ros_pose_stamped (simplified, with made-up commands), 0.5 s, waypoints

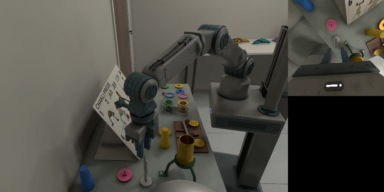R 413 579 166, 0 0 -100, -31 -95 0, 30. Base. Camera 291 984 607, 24 -83 -50, -97 -25 -4
pose: {position: {x: 0.4133, y: 0.5788, z: 0.1663}, orientation: {x: -0.988, y: 0.155, z: -0.002, w: 0.000}}
gripper: {position: 0.0304}
base: {forward: 0.0000, left: 0.0000, turn_left: 0.000}

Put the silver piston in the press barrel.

pose: {position: {x: 0.4104, y: 0.5774, z: 0.1135}, orientation: {x: -0.987, y: 0.162, z: -0.002, w: 0.000}}
